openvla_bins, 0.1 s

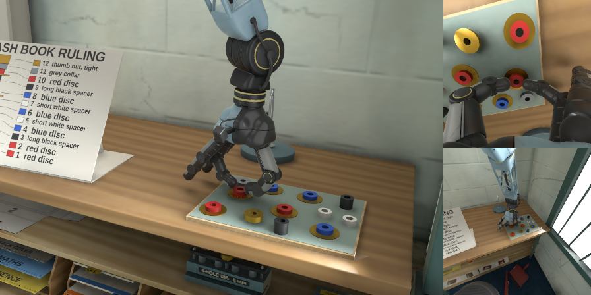R 37 83 893, -8 94 34, -79 -27 55, 22, tips 0 -25 158, 30 112 167, 0 20 160, -30 112 167. Base. Camera 385, 5 -95 -32

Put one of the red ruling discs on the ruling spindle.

130 118 127 128 128 128 12 128 128 128 128 126 130 128 128 128 128 126 130 128 128 128
